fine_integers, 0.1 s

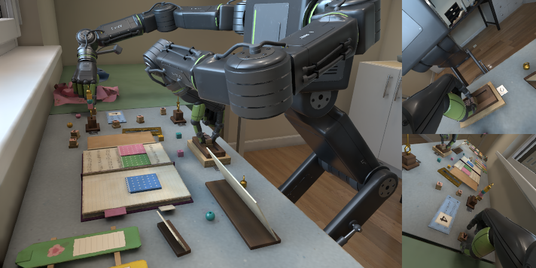R 543 -342 38, 1 1 -100, 17 99 1, 19, tips 15 23 124, 15 71 126, 6 43 74, -10 40 66, -22 39 60. L 288 76 45, -2 0 -100, 100 1 -2, 4, tips 16 -32 124, 16 -58 125, 7 -45 63, -10 -43 56, -22 -42 51. Base. Camera 556 735 330, -33 -87 -36, -94 34 2
54297,-34168,3844,2676,31205,106,1919,1496,2288,12418,1526,7072,12574,590,4343,7371,-1013,3980,6587,-2175,3867,5974,28806,7621,4508,-21998,-22184,239,443,1588,-3223,12395,1575,-5846,12535,653,-4487,6310,-1007,-4319,5589,-2219,-4199,5056,0,0,0

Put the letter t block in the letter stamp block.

54435,-34005,2889,2682,31204,117,1368,1493,2696,12417,1526,6480,12522,578,4385,7323,-1018,3977,6576,-2150,3863,5981,28821,7594,4521,-21998,-22191,243,675,1588,-2965,12398,1578,-6149,12541,649,-4485,6295,-1017,-4334,5578,-2184,-4208,5062,-1,-12,2
